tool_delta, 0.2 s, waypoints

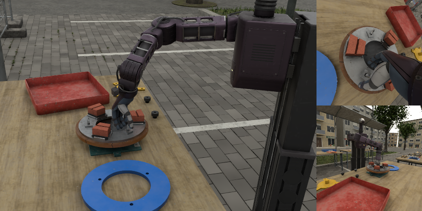R -93 556 1016, 29 92 -28, -66 40 64, 56, tips 13 6 105, 18 74 105, 4 74 105, -10 74 102, -23 76 91. Base. Camera 651, 2 42 91, 100 -4 0

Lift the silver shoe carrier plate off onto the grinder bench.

R500505515500500500501t500500500i500500500m500500500r500500500l500500500 B500500500
